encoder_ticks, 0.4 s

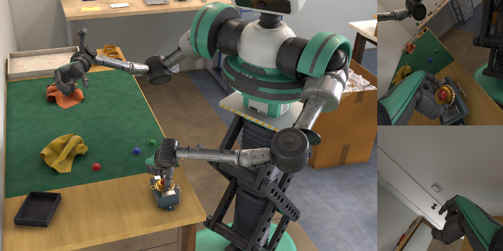R joints 11 44 17 103 -78 49 -144, 532 -307 381, 28 96 -10, 96 -27 6, 24, tips 15 20 124, 15 74 125, 6 44 75, -10 40 66, -21 39 59. L joints 64 15 -84 77 98 -65 -66, 384 -96 61, -2 -1 -100, 49 87 -2, 26, tips 14 -19 124, 16 -76 125, 6 -45 65, -10 -42 58, -22 -41 53. Torso joints 321. Base. Camera 1186 705 983, -64 -56 -53, -67 74 2
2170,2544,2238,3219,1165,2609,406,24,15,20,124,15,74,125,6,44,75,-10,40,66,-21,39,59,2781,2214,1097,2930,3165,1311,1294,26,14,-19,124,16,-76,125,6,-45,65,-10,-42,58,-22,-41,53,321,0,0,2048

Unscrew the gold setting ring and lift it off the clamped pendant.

2170,2544,2238,3219,1165,2609,407,23,15,21,125,15,74,125,6,44,75,-10,40,66,-21,39,59,2781,2310,1051,3110,2939,1502,1783,11,16,-34,121,17,-59,122,6,-45,64,-10,-43,56,-22,-41,51,320,0,0,2048
